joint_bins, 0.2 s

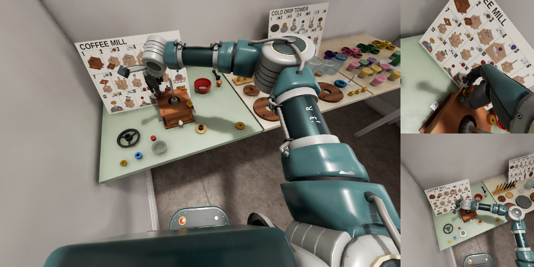R joints 97 9 -98 81 71 -57 49, 607 156 120, -1 0 -100, 86 51 -1, 33, tips 12 20 125, 24 69 126, 6 69 126, -10 40 66, -21 39 59. Torso joints 566. Base. Camera 124 -7 513, 54 -4 -84, -7 -100 0

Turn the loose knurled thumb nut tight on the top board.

129 139 128 145 124 126 134 74 128 128 128 128 128 128 128 128 128 128 128 128 128 128 128 128 128 128 128
